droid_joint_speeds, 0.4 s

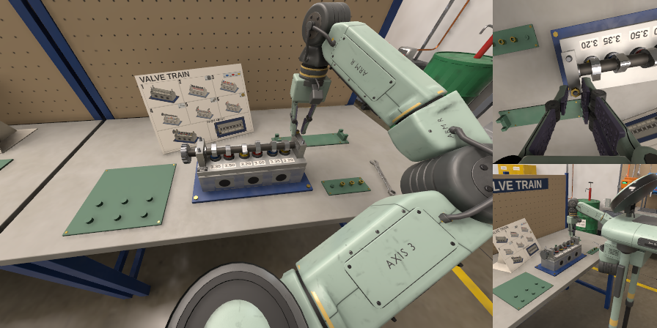R joints 76 110 -67 90 -69 111 -148, 657 -226 178, 0 0 -100, 18 98 0, 20. Torso joints 586. Base. Head -7 45. Camera 237 -10 458, 70 -9 -70, -12 -99 0

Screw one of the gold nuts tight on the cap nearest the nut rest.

[0.00, 0.00, 0.00, 0.00, 0.00, 0.00, 0.00, 0.92, 0.000, 0.000, 0.000, 0.000, 0.00, 0.00]
